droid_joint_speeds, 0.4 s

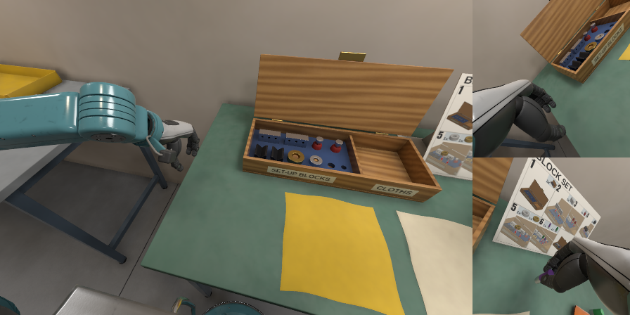R joints 92 82 -87 87 -119 59 -132, 515 -596 130, 3 -3 -100, 82 -57 4, 6, tips 15 34 124, 20 56 126, 4 55 125. L joints 88 64 -79 139 55 -79 66, 427 206 143, 0 0 -100, -98 18 0, 40, tips 15 -19 124, 21 -74 125, 4 -74 126. Torso joints 298. Base. Head 12 48. Camera 149 16 492, 66 14 -74, 21 -98 0

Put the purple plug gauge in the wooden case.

[0.03, -0.11, 0.10, 0.34, -0.04, 0.19, 0.11, 1.00, 0.000, 0.000, 0.000, 0.000, 0.000, 0.000, 0.000, 0.000, 0.000, 0.00, 0.00, 0.00, 0.00, 0.00, 0.00, 0.00, 0.58, 0.000, 0.000, 0.000, 0.000, 0.000, 0.000, 0.000, 0.000, 0.000, 0.000, 0.000, 0.000, 0.000, 0.00, 0.00]
